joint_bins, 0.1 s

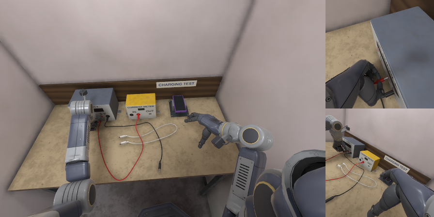R joints 21 -6 10 129 44 -89 -23, 381 -206 159, 16 34 -93, 96 17 23, 96, tips 15 -12 123, 21 106 124, 4 106 125, -13 107 122, -28 104 102. L joints 4 34 -5 67 -7 -81 97, 618 222 34, 34 -47 -82, -10 -88 46, 0, tips 16 -35 106, 19 -54 108, 7 -45 63, -10 -43 56, -22 -42 50. Torso joints 614. Base. Camera 107 -16 672, 64 -14 -76, -21 -98 0

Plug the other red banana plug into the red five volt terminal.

128 128 128 128 128 128 128 255 128 128 128 128 128 128 128 128 128 128 128 128 128 128 128 128 127 128 130 128 127 128 1 128 126 126 129 130 126 128 128 128 128 128 128 128 128 128 128 128 128 128
